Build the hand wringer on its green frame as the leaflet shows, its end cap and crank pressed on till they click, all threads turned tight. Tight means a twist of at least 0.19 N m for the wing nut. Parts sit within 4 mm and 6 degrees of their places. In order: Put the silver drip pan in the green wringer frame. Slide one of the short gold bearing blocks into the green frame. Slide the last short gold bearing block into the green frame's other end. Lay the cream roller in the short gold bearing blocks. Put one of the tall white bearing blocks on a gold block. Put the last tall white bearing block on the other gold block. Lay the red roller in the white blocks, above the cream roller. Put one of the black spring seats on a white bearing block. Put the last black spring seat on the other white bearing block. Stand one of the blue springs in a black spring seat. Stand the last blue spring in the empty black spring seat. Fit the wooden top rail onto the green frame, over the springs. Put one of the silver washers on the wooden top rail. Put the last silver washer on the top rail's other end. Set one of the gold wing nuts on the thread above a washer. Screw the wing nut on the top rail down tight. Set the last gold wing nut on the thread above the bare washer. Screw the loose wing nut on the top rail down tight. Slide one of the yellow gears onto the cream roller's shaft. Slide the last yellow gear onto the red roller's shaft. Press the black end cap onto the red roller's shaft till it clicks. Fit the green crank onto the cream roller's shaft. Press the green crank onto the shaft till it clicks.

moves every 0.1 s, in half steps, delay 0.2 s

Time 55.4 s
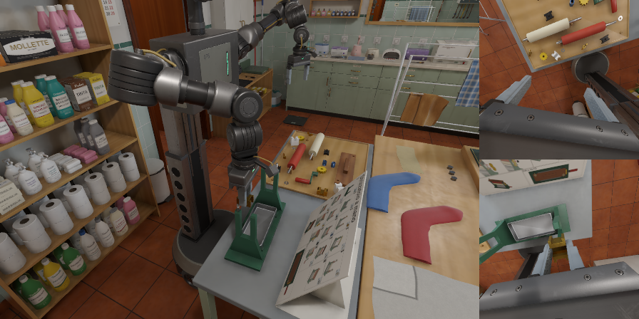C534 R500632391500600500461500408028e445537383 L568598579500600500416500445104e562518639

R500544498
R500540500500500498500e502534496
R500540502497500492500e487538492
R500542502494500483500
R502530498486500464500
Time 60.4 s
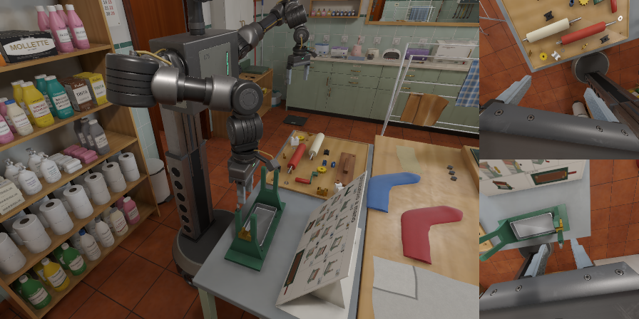C534 R500624391500600500462500408045e443536383 L568598579500600500416500445104e562518639

hold
hold
hold
hold
hold
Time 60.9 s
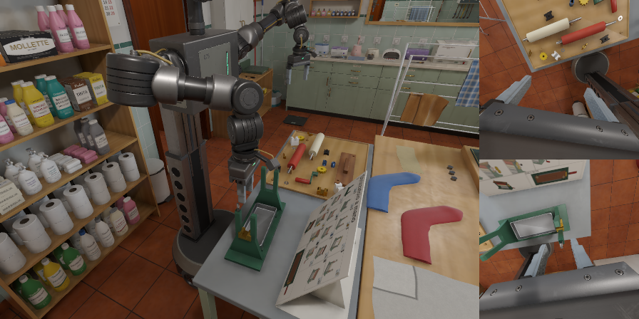C534 R500623391500600500462500408045e443536383 L568598579500600500416500445104e562518639

B500500502
B500500513
B500500530
R504498502 B500500548
R505498507 L501502506 B500500560
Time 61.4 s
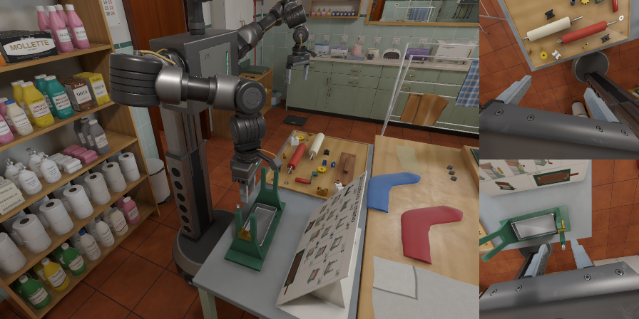C534 R505624393500600500465500406045e449536383 L566597583500600500418500442104e558518643

L501502508 B500500567
R502498504 B500500565
B500500555
B500500541
B500500523
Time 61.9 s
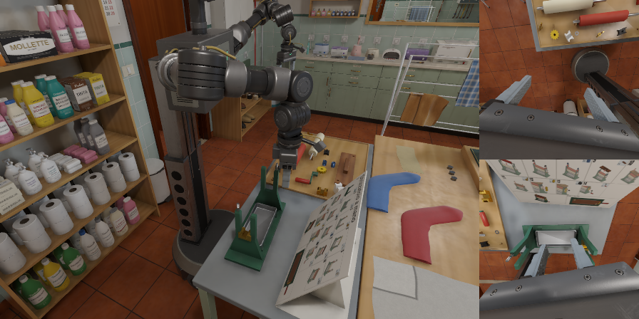C534 R536623411500600499486499401045e483536388 L554598610500600500433500426104e533518666

R496502496 L501498494
R496502496
hold
hold
hold
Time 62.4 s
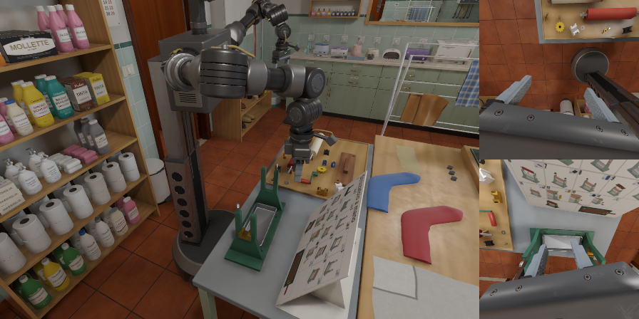C534 R541623414500600500490500401045e489536389 L551598613500600500436500423104e528518669

R503502506
R518518522500502500500
R537536546500506500500
R558558571500510500500
R574572591500512500500
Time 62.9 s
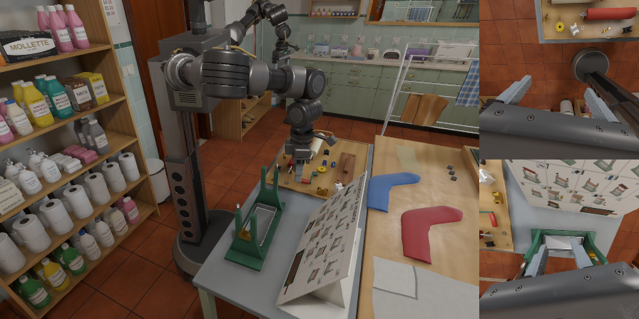C534 R543626418500600500488500401045e493537392 L551597613500600500436500424104e528518669

R579580601500512500500
R583582606500512500500
R583584606500512498500e600556598
R581586604500512498500
R581588602500512498500
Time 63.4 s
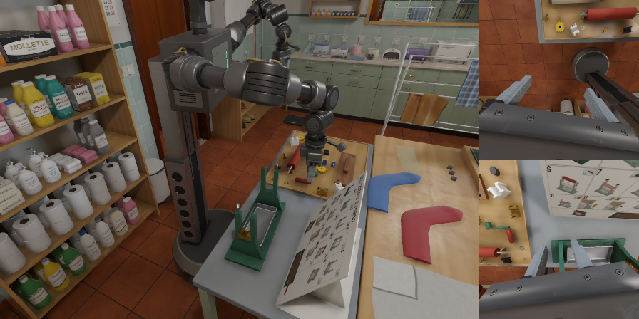C534 R562645441499600500479499402045e518549410 L552598613500600500436500424104e528518669

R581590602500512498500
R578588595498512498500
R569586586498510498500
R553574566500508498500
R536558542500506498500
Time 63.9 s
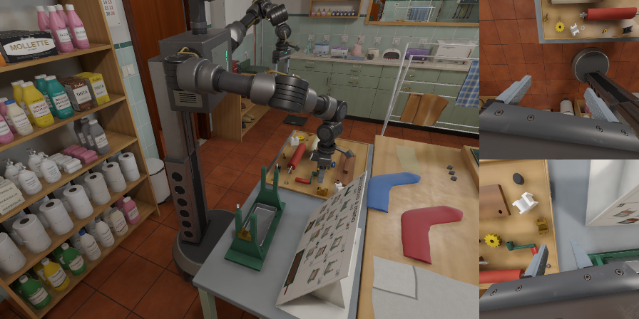C534 R581666464499600499469499405045e534566439 L552598613500600500436500424104e528518669

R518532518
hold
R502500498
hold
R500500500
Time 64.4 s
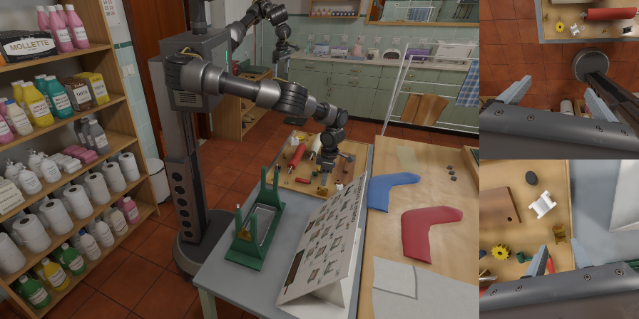C534 R585674470500600500467500406045e536573450 L551598613500600500436500424104e528518669

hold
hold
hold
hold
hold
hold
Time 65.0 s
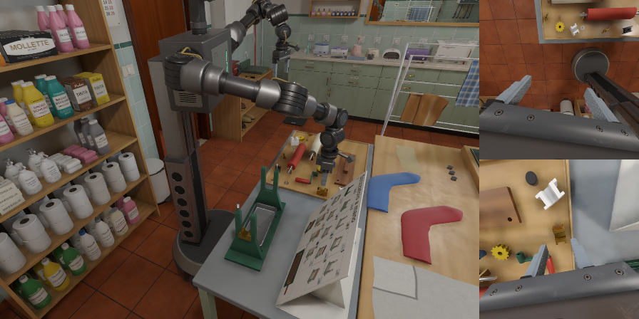C534 R585674470500600500467500406045e536573450 L551598613500600500436500424104e528518669

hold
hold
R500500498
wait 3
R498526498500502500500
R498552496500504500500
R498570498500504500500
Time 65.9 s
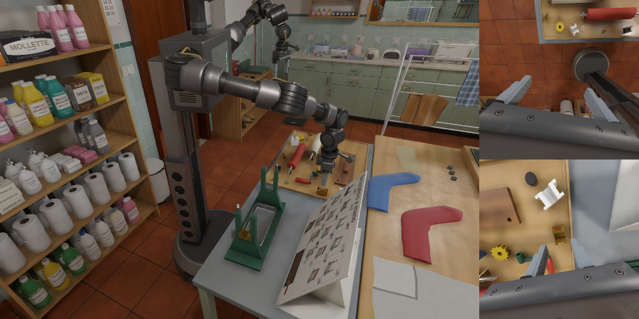C534 R585675470500600500466500406045e536574450 L551598613500600500436500424104e528518669

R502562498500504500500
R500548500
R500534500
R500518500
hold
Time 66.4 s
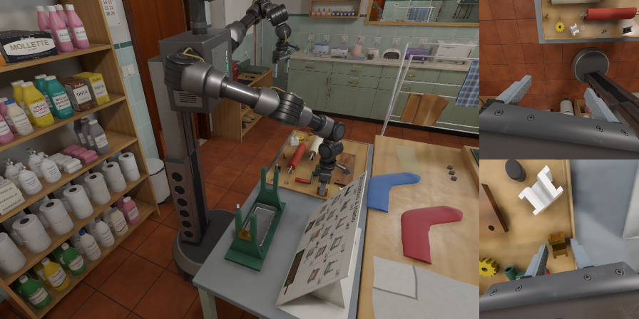C534 R585688469500600500464500407045e535585457 L552598613500600500436500424104e528518669

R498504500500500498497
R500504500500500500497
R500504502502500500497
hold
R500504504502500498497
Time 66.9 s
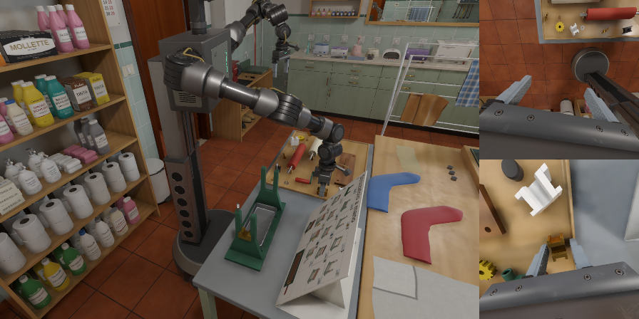C534 R585689469500600499464499407040e535586458 L551598613500600500436500424104e528518669

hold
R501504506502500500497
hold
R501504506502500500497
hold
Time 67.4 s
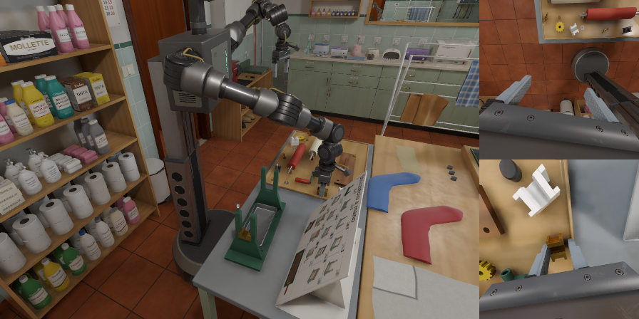C534 R585689469500600499464499407035e535586458 L551598613500600500436500424104e528518669

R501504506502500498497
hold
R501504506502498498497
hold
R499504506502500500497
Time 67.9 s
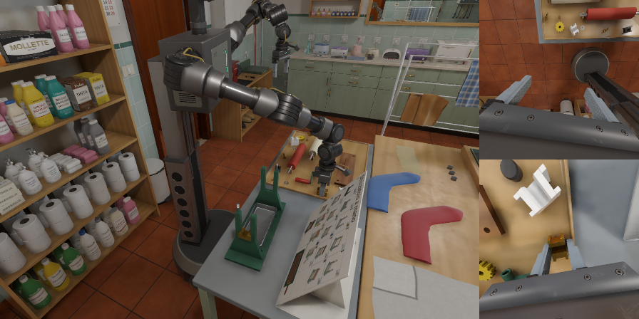C534 R585689469500600499464499407029e535585458 L551598613500600500436500424104e528518669

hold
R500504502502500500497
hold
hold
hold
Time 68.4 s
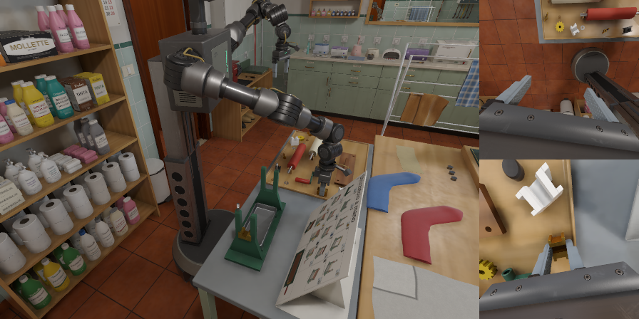C534 R585689469500600500464500407028e535585457 L551598613500600500436500424104e528518669

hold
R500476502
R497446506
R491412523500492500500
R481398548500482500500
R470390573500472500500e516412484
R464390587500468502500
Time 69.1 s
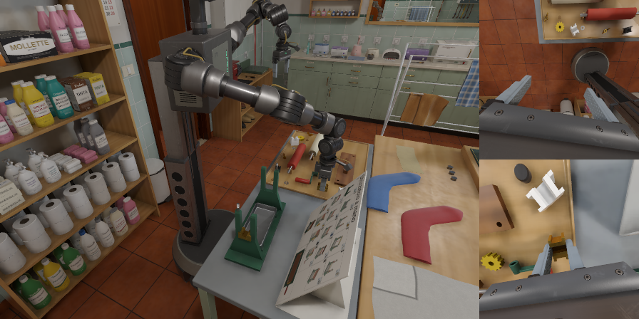C534 R584678472501600500467500406028e536575450 L552598613500600500436500424104e528518669

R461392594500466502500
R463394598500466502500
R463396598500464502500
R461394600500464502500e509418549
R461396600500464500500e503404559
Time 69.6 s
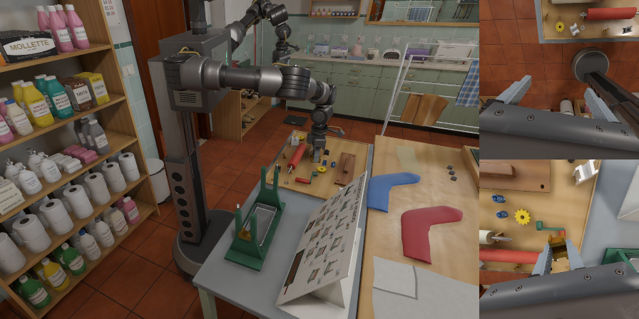C534 R576653493501600500493500400028e539556453 L552598614500600500436500424104e528518669

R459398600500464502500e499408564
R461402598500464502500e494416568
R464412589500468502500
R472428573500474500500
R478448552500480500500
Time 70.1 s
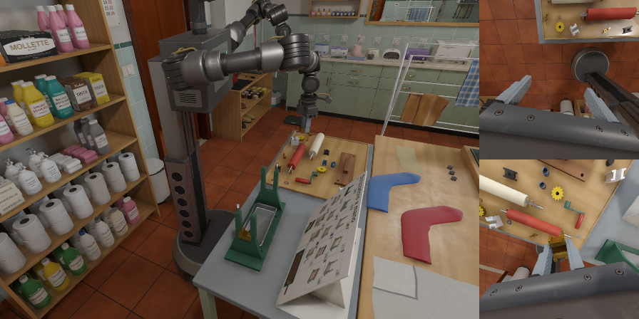C534 R567629517500600500523500403028e539536468 L551598614500600500436500424104e528518669

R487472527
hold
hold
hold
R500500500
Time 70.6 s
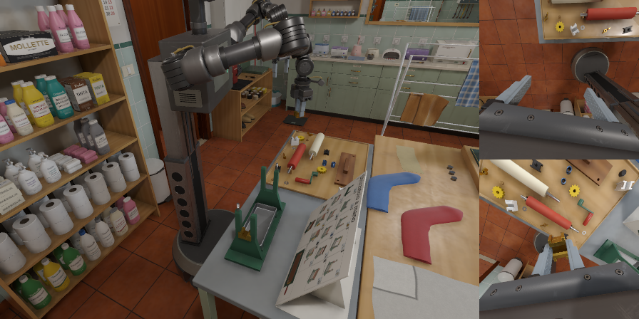C534 R563620526501600500533499406028e538531474 L551598613500600500436500424104e528518669

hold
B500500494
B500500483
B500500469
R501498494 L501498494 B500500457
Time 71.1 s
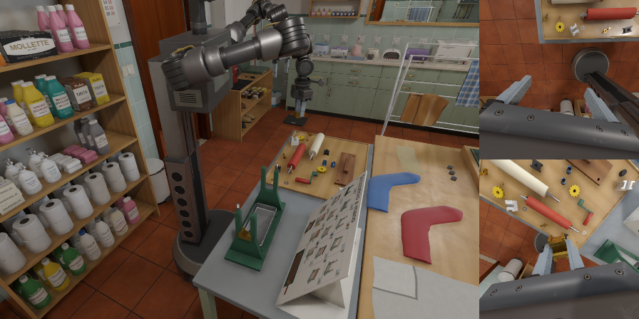C534 R563620525501600499532499405028e536531472 L552598613500600500435500424104e530518667

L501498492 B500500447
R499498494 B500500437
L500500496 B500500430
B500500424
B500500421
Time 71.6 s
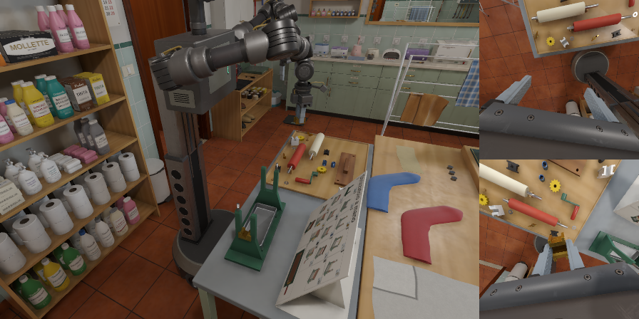C534 R559620503500600499515499401028e521531455 L564598592500600500422500437104e554518647

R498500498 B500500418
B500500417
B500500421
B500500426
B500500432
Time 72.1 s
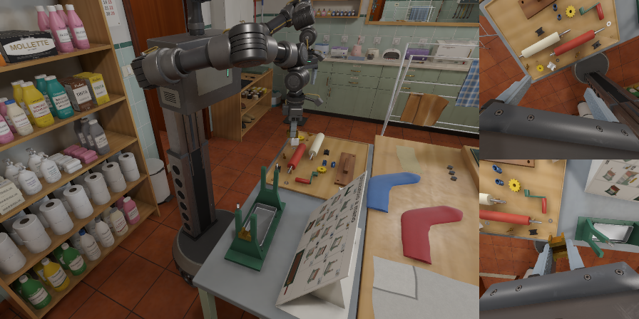C534 R544620472500600500486500401028e494531436 L574598555500600500408500462104e580518612

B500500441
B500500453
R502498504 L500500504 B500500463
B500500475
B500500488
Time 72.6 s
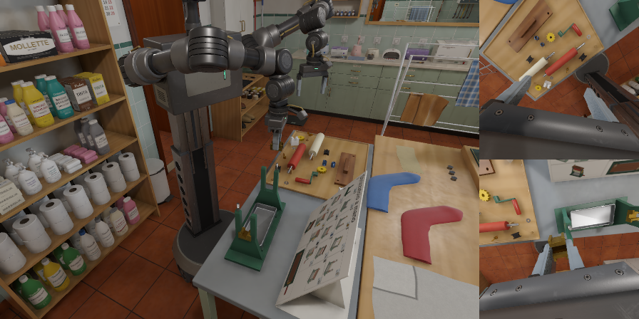C534 R527620452500600500466500406028e473531428 L574598527500600500402500482104e592518583

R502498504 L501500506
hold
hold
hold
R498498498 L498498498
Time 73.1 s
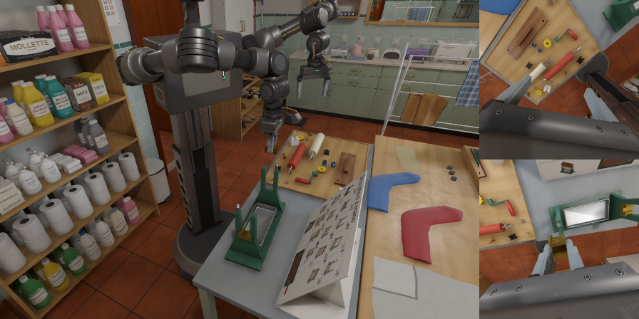C534 R525620450500600499463499407028e471531428 L574598524500600500401500485104e593518581

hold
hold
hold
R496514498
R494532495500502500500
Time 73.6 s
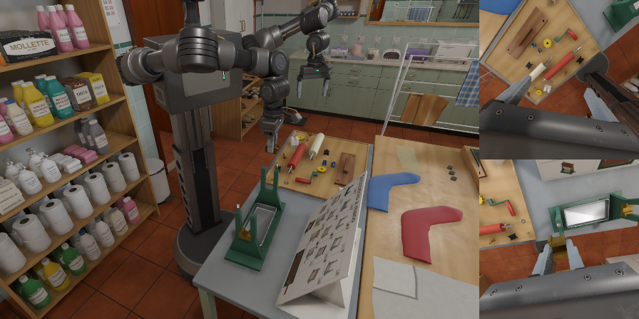C534 R524620450500600499463500407028e471531428 L574598524500600500401500485104e593518581

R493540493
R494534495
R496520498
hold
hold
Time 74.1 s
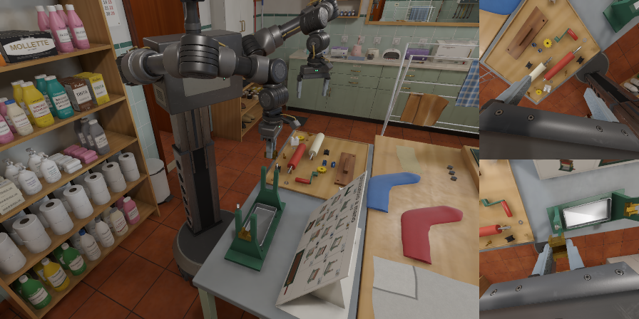C534 R523627449500600500462500408028e471536426 L574598524500600500401500485104e593518581

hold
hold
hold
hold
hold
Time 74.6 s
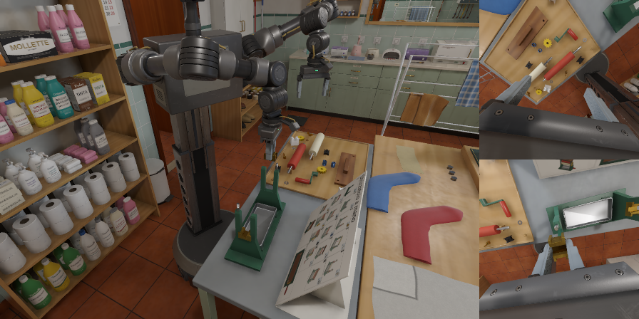C534 R523627449500600499462500408028e471536426 L574598524500600500401500485104e593518581

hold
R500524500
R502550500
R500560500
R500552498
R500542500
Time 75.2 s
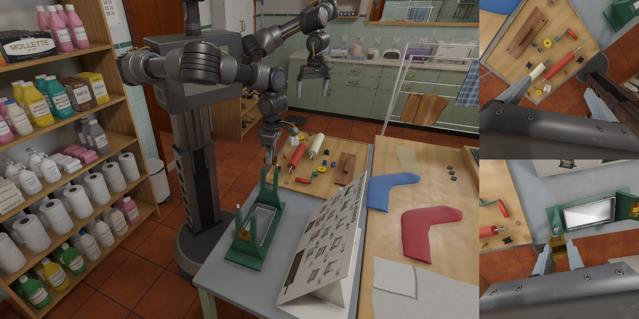C534 R524635449500600499462499408028e472541427 L574598524500600500401500485104e593518581

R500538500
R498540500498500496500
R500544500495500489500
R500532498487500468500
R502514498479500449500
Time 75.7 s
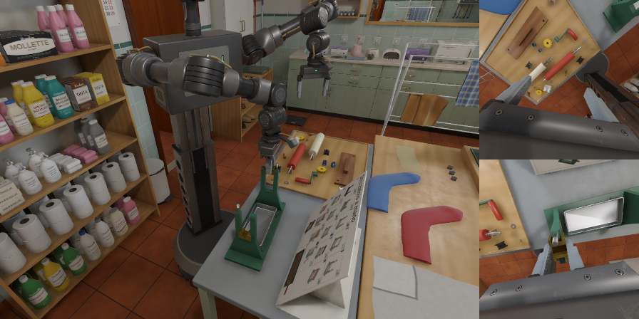C534 R524645449503600498462499408028e473549426 L574598524500600500401500485104e593518581

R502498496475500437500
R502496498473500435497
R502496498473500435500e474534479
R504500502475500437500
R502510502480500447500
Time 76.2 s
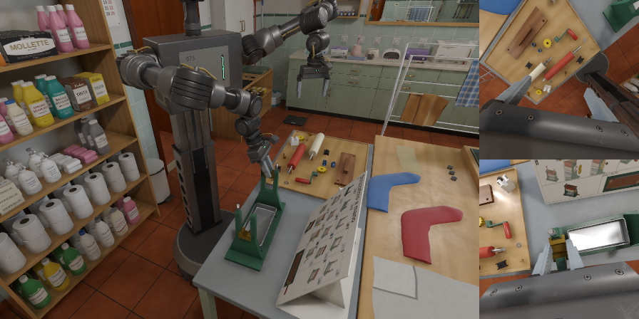C534 R525647449549585479462499408027e465554417 L574597524500600500401500485104e593518581

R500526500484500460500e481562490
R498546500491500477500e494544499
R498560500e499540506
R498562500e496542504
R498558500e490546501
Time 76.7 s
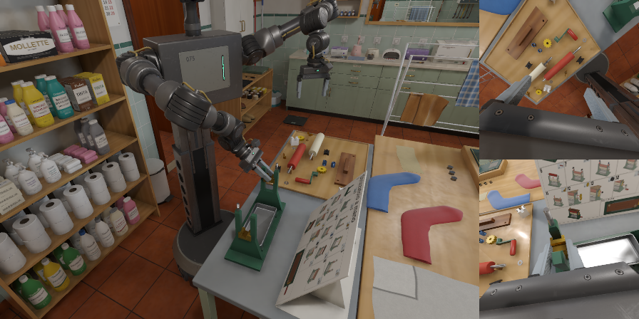C534 R525654448571564470461500408028e462566415 L574598524500600500401500485104e593518581

R498544500e492536501
R498530500e496526504
R498518500e498514502
hold
hold
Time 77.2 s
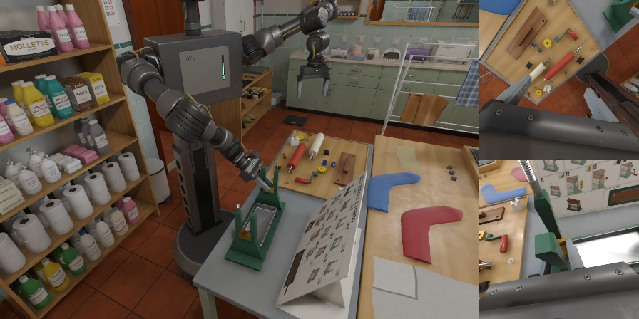C534 R525663448571563470461500408027e461574416 L574598524500600500401500485104e593518581

hold
hold
R498506502500500502514 L511520509500508500493
R498502502 L524546521500516500500
R500476500e478506483 L536578534500524500500
R502444502502498502500e461502473 L542598541500528500493
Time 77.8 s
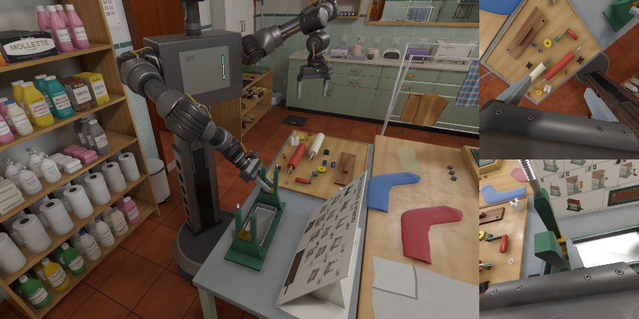C534 R525664448571564470461500408039e460575416 L575600525500600500401500488104e594522583

R502426502503498506500e461500471 L537606544500528500500
R500422502505500511500e499472490 L532600540500526500493
R502422500511500525500e533428510 L530600540498526498500
R502426498519500548500e550386522 L536610542498528498493
R500430496526502571500e547376525 L537620548498528500500e493584542
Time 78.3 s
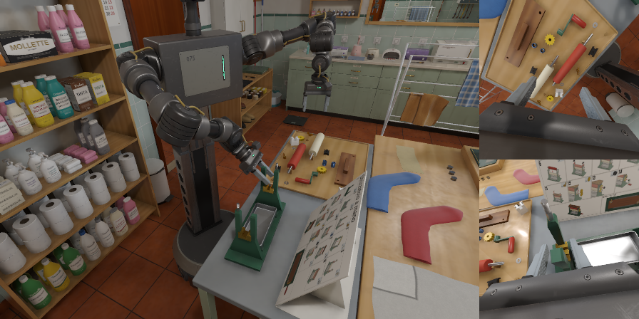C534 R525650449568568472462500408042e457570412 L583623534499600500401499510084e596539591

R496430498531502584500 L535624548500528500493e494582538
R488426501533502584500e543398543 L531622546500528500500e490574535
R474422499530502572500e539398549 L528612539498526498500e491552523
R453424491524504553500e514394534 L520598534498522498500e494538513
R416436475515506530500e466394496 L513578526498516498500e498528504
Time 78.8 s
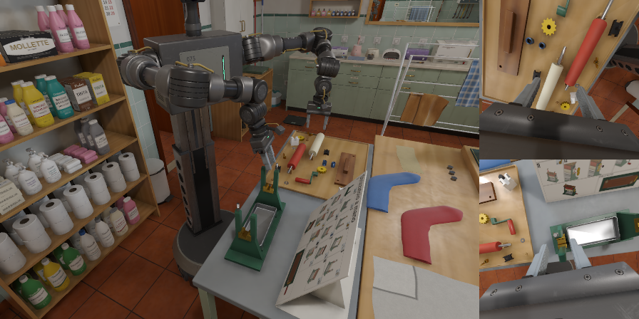C534 R524633448519598492462499408042e466544420 L592651545499600500406499533070e595556599

R384446461507506513500e418412457 L506554515498512498500
R362456452502506504500 L502524504498506498497
R361458444502508500500
R369458431500508500500 L498498498
R380458420500508502500
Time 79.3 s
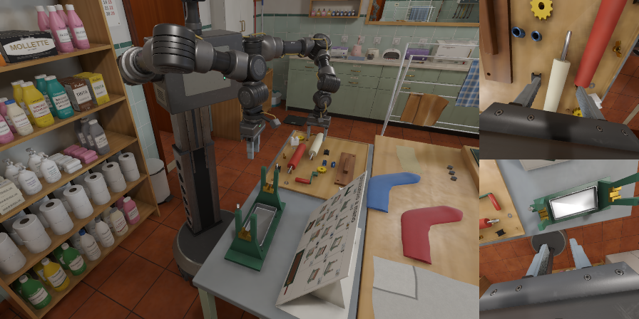C534 R501619441501600499458500409042e448525411 L594666550500600500410501543070e595560599

R387460409500508502500
R388462407502508502500e357472468
R379464414502508502500e354456488
R369466431500508502500e357458500
R361470450500508500500e348476505
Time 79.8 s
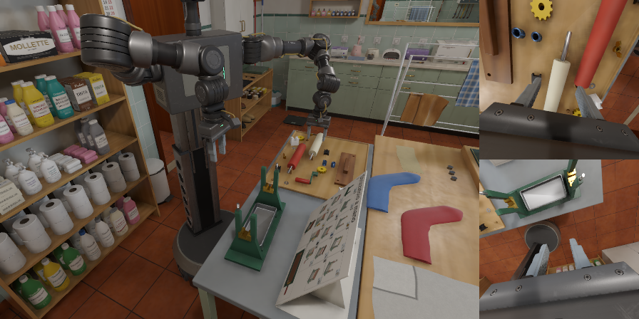C534 R473609421501600500452500413042e414518401 L595666550500600500410501543067e595560599

R357470464500506500500
R356472476500506502500
R355472484500506502500e347498535
R362474497500506502500e356500546
R375474504500506502500e370510548
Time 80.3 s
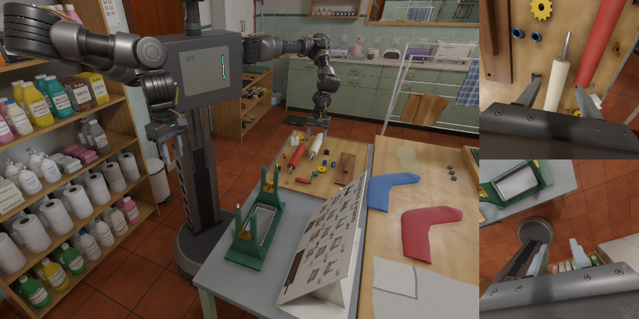C534 R439602411501600499447500415042e377516405 L594666550501600500410501543067e595560599

R404480513e399518539
R434486513500504502500e434510531
R469494507e470502517
R492498501e495496506
hold
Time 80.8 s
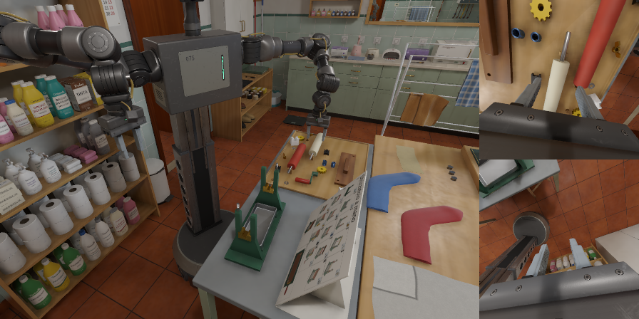C534 R415598412501600499443500418042e354518414 L594666550501600500410501543067e595560599

hold
hold
hold
hold
hold
